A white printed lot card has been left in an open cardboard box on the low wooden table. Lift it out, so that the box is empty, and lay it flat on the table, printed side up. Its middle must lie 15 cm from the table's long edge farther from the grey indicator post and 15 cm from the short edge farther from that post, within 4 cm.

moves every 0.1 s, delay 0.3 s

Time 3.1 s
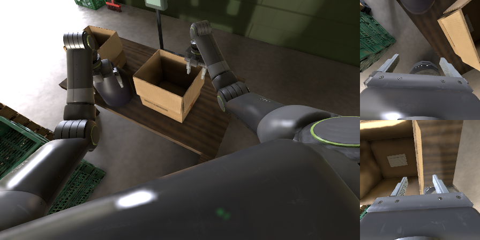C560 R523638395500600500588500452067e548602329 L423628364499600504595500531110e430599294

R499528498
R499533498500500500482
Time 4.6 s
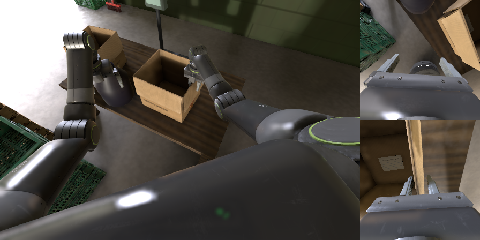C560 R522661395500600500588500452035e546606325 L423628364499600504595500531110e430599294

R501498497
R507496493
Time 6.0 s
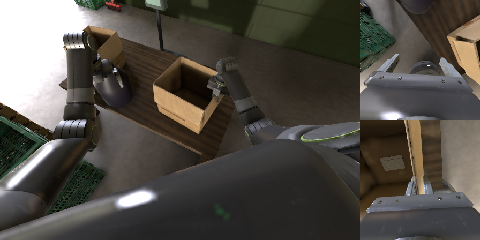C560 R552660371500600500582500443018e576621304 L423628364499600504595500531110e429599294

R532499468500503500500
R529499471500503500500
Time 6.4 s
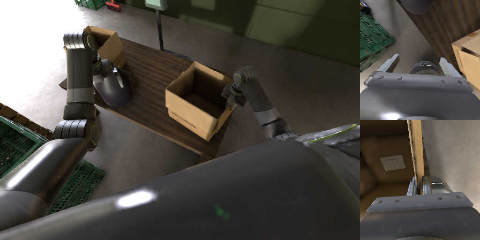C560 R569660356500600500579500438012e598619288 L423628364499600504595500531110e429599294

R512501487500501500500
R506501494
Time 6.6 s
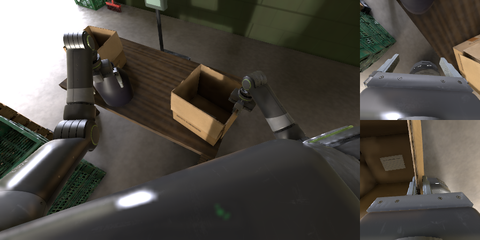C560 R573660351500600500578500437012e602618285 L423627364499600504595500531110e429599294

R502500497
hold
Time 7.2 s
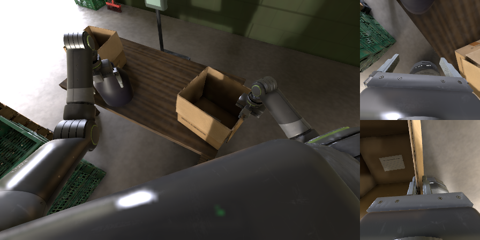C560 R579660346500600500576500435012e610614280 L423628364499600504595500531110e429599294

R500500499500500500540
R500500499500500500540
R499500499500500500533
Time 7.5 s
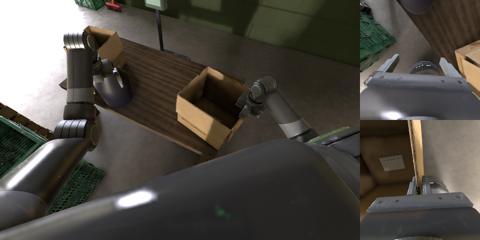C560 R579660346500600500576500435012e610614280 L423628364499600504595500531110e429599294

hold
hold
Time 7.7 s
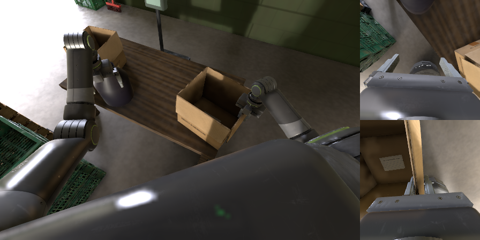C560 R579661346500600500576500435036e609614279 L423628364499600504595500531110e429599294

R500496500
R500486499
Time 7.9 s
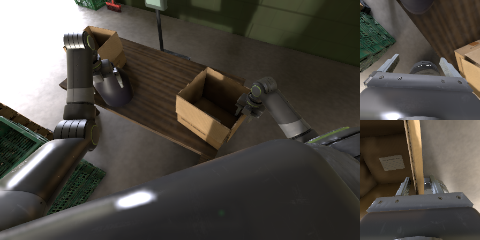C560 R579661346500600500576500435052e609615279 L423628364499600504595500531110e429599294

R499475499
R498469501500498500500
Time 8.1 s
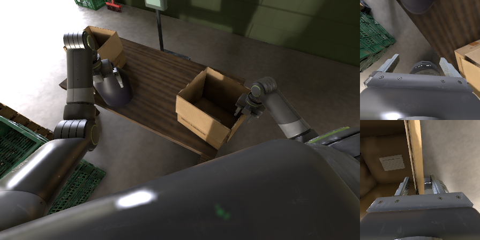C560 R579660346500600500576500435054e609614280 L423628364499600504595500531110e429599294

R496467503500495500500
R491470507501488501500
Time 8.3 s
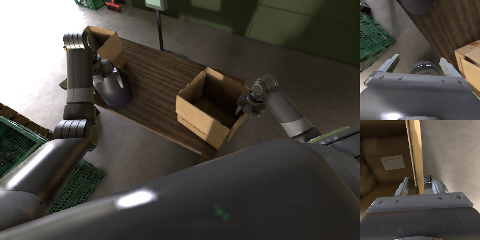C560 R579655346500600500576500435054e612612281 L423628364499600504595500531110e429599294

R486476511502481501500
R483486513504476501500
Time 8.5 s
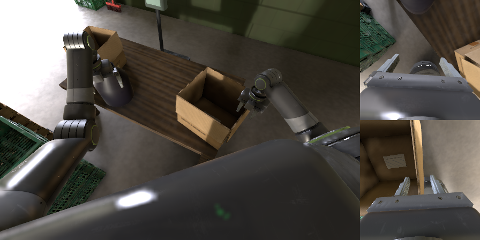C560 R578650346500600500578500437054e613610283 L423628364499600504595500531110e429599294

R481494515505473501500
R480498515504471501500
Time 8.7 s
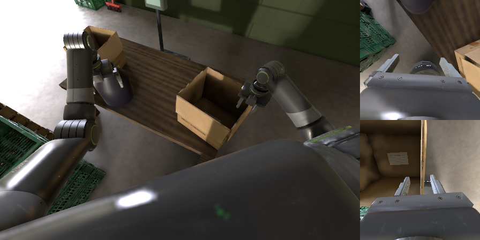C560 R576644348499600501584501446054e614607286 L423628364499600504595500531110e429599294

R480499516504471500500
R480500516505471500500
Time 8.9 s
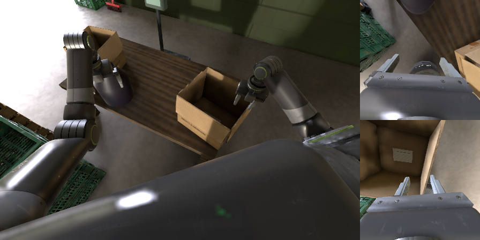C560 R571642353497600505595504469054e610609291 L423628364499600504595500531110e429599294

R480501516505470499500
R479504517504470498500
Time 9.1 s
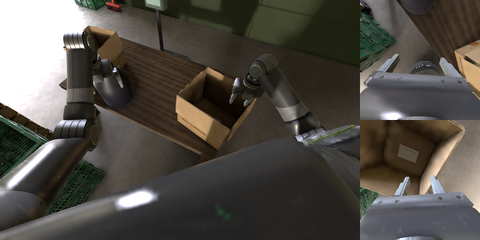C560 R568641355496600506599505485054e607611292 L423628364499600504595500531110e429599294

R478508518503470497500
R477512518502470496500
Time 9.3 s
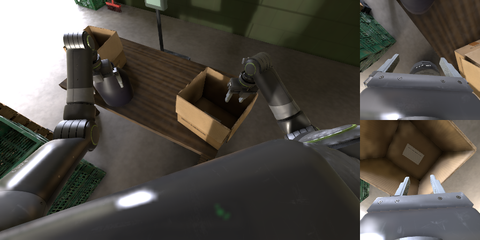C560 R563642360494599509599504514054e600614296 L423628364499600504595500531110e429599294

R476515518501471495500
R477516517499472495500
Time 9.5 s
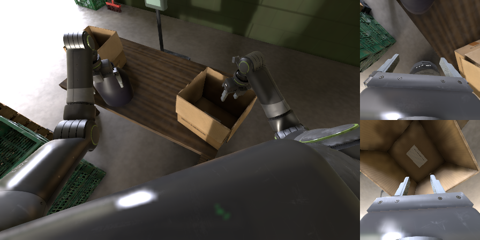C560 R559643363494599510595503530054e596616297 L423627364499600504595500531110e429599294

R480515515498474496500
R485510511497480497500
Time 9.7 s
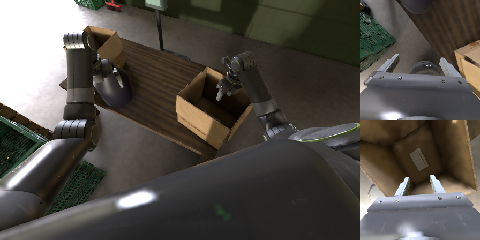C560 R553648369495599509583499556054e584620302 L423628364499600504595500531110e429599294

R490506506496487497500
R495502502498493498500
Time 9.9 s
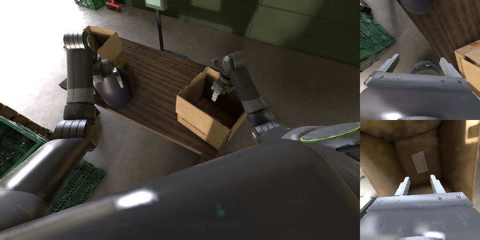C560 R548651372497600506570498571054e577620305 L423628364499600504595500531110e429599294

hold
hold
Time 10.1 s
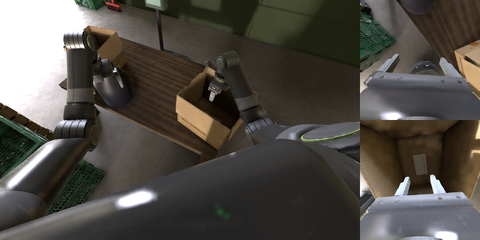C560 R546653374499600503562499578054e572620307 L423628364499600504595500531110e429599294

R501510499500501500540
R503523500499500500540
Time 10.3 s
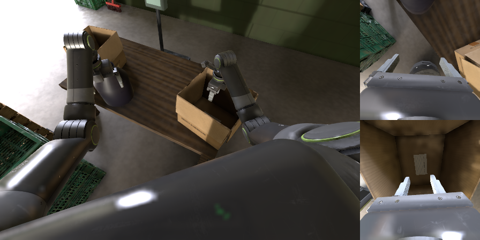C560 R546653374499600502560499580054e572620308 L423628364499600504595500531110e429599294

R504536500499499499540
R504546500499500499539
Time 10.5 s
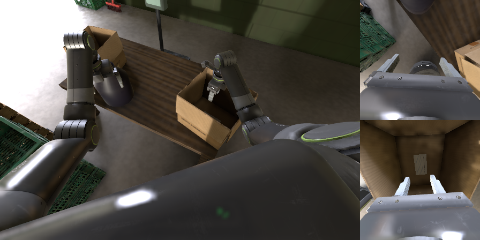C560 R546654374499600503560499580054e572620308 L423627364499600504595500531110e429599294

R502551499
R501551499500500500500
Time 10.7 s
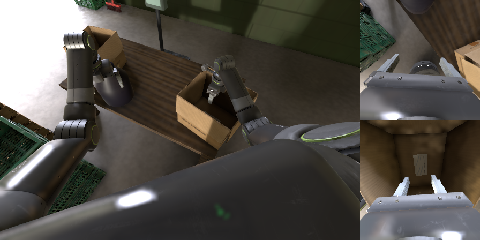C560 R547663375500600501560499580073e571621306 L423628364499600504595500531110e429599294

R500552499
R500551500
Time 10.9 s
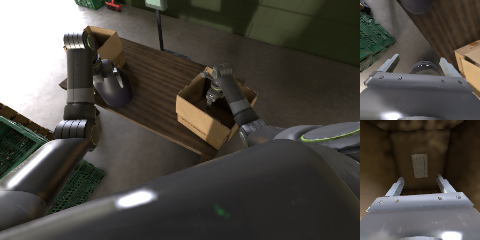C560 R548674375500600500560500580097e569623304 L423628364499600504595500531110e429599294

R499548499
R500542499
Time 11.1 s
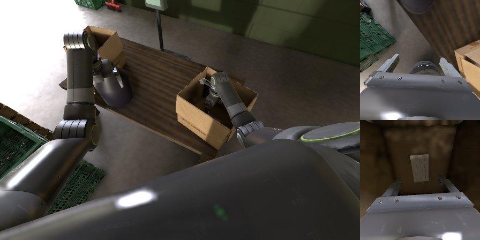C560 R548683375500600500560500580097e567623304 L423627364499600504595500531110e429599294

R500531499
R500521499
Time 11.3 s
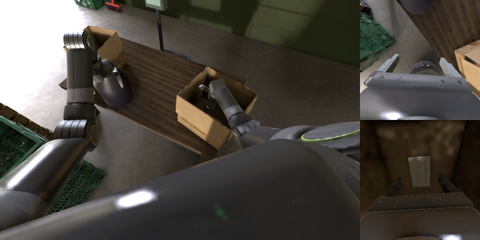C560 R548695375500600499560501580097e564623305 L423627364499600504595500531110e429599294

R500510499
hold
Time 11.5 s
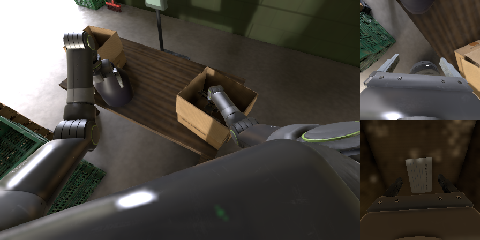C560 R548705374500600500560500580097e560621308 L423628364499600504595500531110e429599294

hold
hold
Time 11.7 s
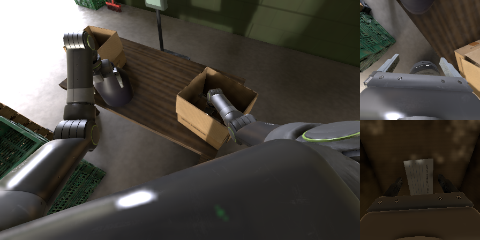C560 R548708374500600500560500580097e559620310 L423628364499600504595500531110e429599294

hold
R500498499500500500487
R500497499
R500498499
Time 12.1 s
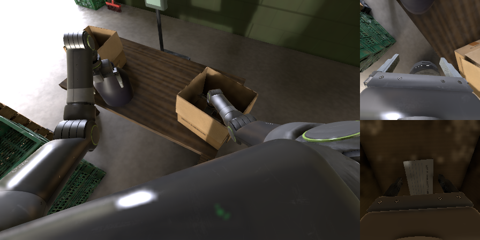C560 R548708375500600500560500580097e559620310 L423628364499600504595500531110e429599294

hold
R499499499
R499499499500500500511
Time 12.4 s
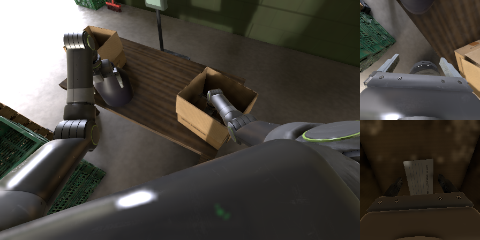C560 R548708375500600500560500580097e559620310 L423628364499600504595500531110e429599294

hold
hold
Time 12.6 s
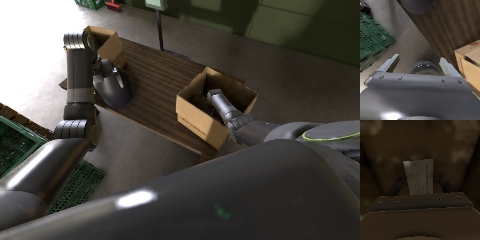C560 R548708375500600500560500580084e559620310 L423628364499600504595500531110e429599294

hold
hold
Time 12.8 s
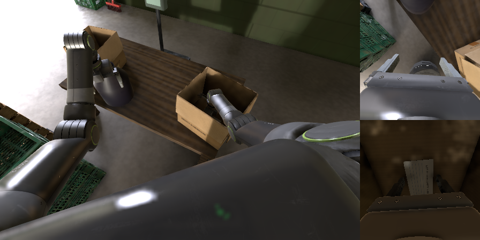C560 R548708375500600500560500580084e559620310 L423628364499600504595500531110e429599294

hold
R500498499500500500481
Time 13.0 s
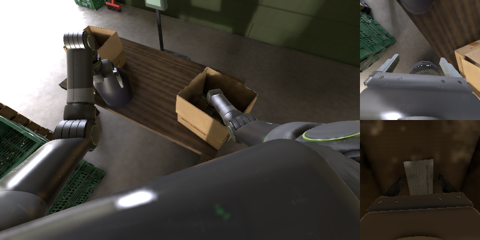C560 R548708375500600500560500580096e559620310 L423628364499600504595500531110e429599294

R500497499
hold
R500499498500500499510
R500500499
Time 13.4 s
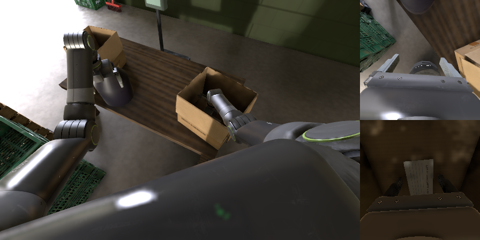C560 R548708375500600500560500580096e559620310 L423628364499600504595500531110e429599294

hold
hold
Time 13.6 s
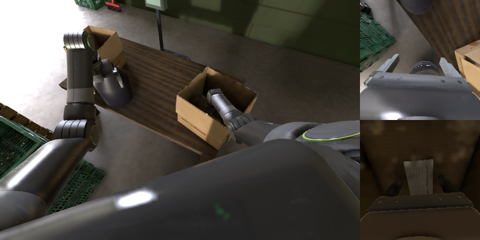C560 R548708375500600500560500580096e559620310 L423628364499600504595500531110e429599294

R500498499501500500492
hold
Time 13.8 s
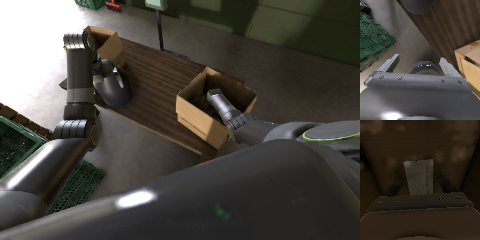C560 R548708375500600500560500580097e559620310 L423628364499600504595500531110e429599294

hold
hold
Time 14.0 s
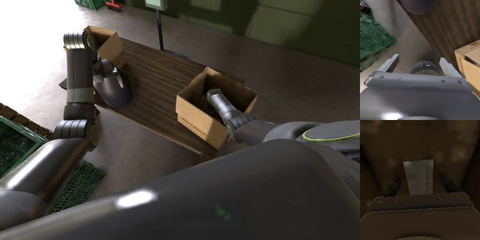C560 R548708375500600500560500580106e559620310 L423628364499600504595500531110e429599294

hold
R499497498500500500491
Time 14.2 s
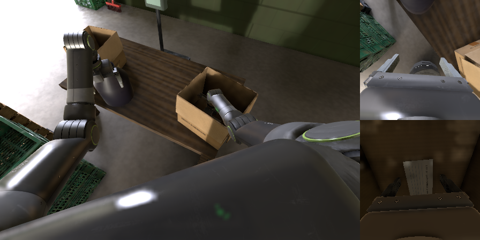C560 R548708375500600500560500580101e559620310 L423628364499600504595500531110e429599294

hold
R500498499500500500509
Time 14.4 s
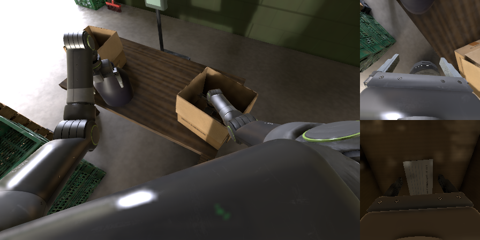C560 R548708375500600500560500580096e559620310 L423628364499600504595500531110e429599294

R500500499
hold
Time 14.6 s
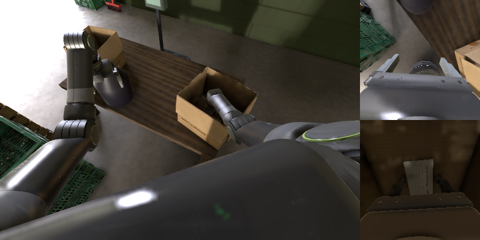C560 R548708375500600500560500580087e559620309 L423628364499600504595500531110e429599294

hold
hold
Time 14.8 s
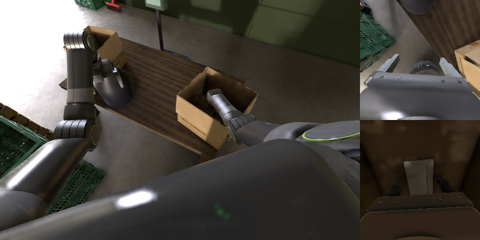C560 R548708375500600500560500580087e559620310 L423628364499600504595500531110e429599294

hold
hold
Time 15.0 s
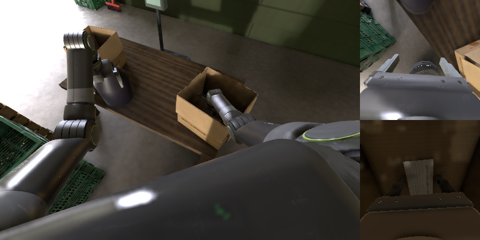C560 R548708375500600500560500580096e559620310 L423628364499600504595500531110e429599294

hold
R500497499500500500484
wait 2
R500500499500500500510
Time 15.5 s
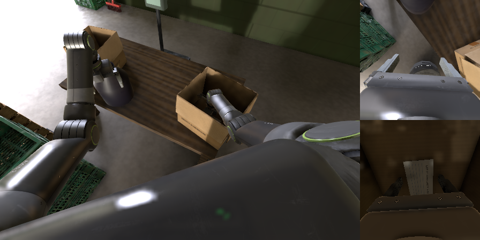C560 R548708375500600500560500580096e559620310 L423628364499600504595500531110e429599294

hold
R500498499500500500510
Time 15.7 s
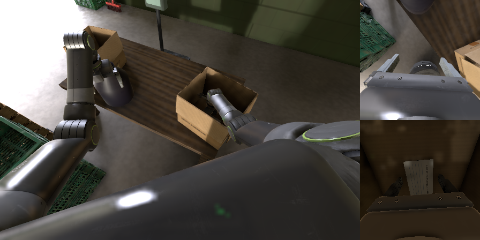C560 R548708375500600500560500580096e559620310 L423628364499600504595500531110e429599294

hold
hold
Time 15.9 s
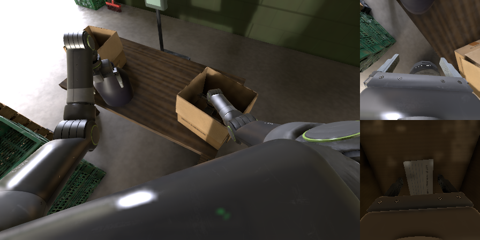C560 R548708375500600500560500580080e559620310 L423628364499600504595500531110e429599294

R500499498
hold
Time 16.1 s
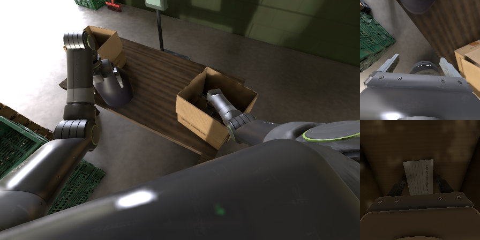C560 R548708375500600500560500580096e559620310 L423628364499600504595500531110e429599294

hold
hold
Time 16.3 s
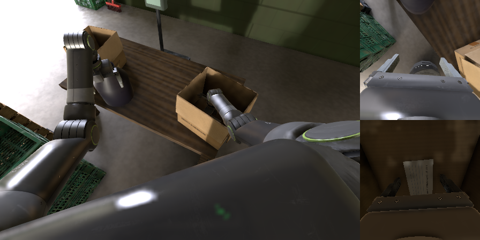C560 R548708375500600500560500580106e559620310 L423628364499600504595500531110e429599294

hold
hold
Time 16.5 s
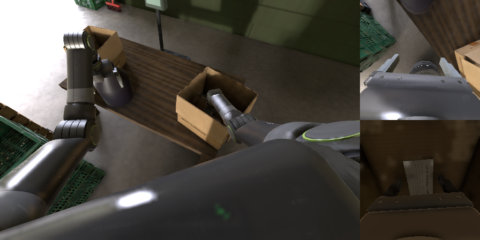C560 R548708375500600500560500580096e559620310 L423628364499600504595500531110e429599294

R499500499
R499503498
R499503498
R499503498
R499503499
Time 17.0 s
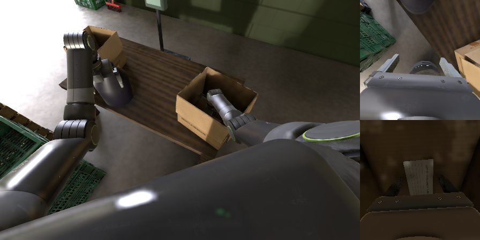C560 R548709375500600500560500580096e559620310 L423628364499600504595500531110e429599294

R500503499
R500503499
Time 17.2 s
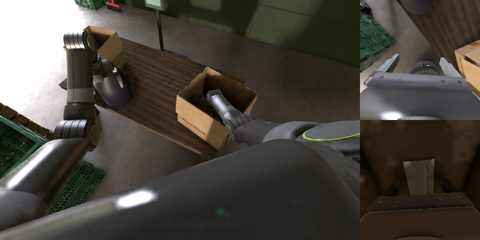C560 R548710374500600500560500580096e558619311 L423628364499600504595500531110e429599294

R500504498
R500498498
